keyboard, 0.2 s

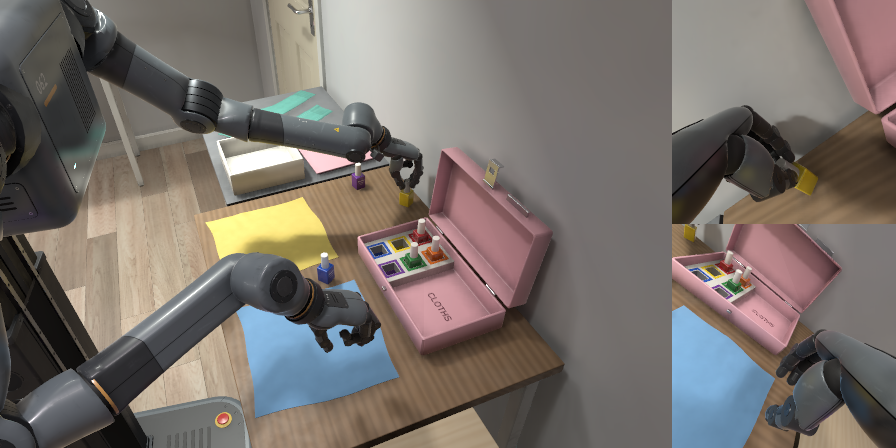R -21 668 522, 1 100 1, 94 -1 35, 37, tips 16 20 124, 26 73 125, 6 73 125, -13 40 66. L 142 723 1042, 8 100 1, -94 7 -34, 8, tips 17 -34 123, 24 -58 124, 6 -59 124, -13 -40 63. Base. Camera 793, -3 63 78, 100 5 0

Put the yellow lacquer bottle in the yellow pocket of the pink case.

L> r25 s1 x8 ring 0 0 -1
